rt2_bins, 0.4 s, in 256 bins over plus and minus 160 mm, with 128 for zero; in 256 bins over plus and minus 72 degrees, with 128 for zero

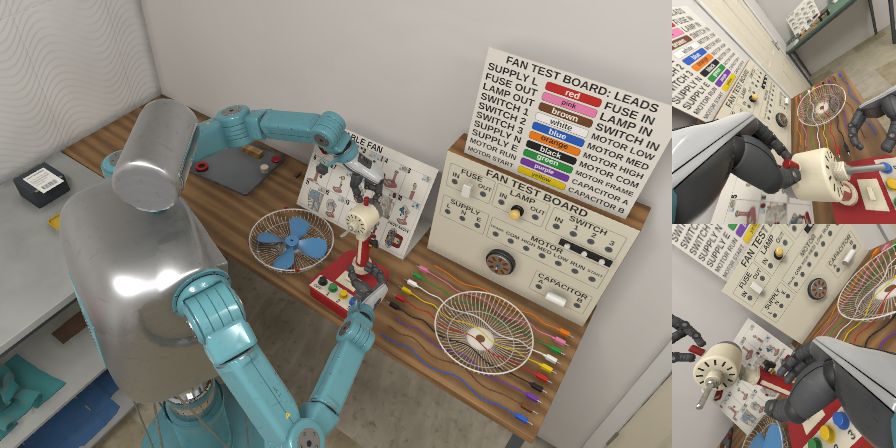R 479 -146 188, 20 98 0, 93 -19 -31, 37, tips 14 21 124, 21 73 125, 4 72 126. L 556 -55 325, 2 1 -100, -73 68 -1, 7, tips 16 -30 124, 16 -60 125, 7 -45 63. Base. Camera -113 -853 1281, 41 57 -71, 83 -56 2

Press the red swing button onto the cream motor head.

0 128 128 128 128 128 128 156 128 128 128 128 128 128 128 128 128 128 128 128 128 128 128 219 128 129 128 128 126 128 128 129 134 128 128 128
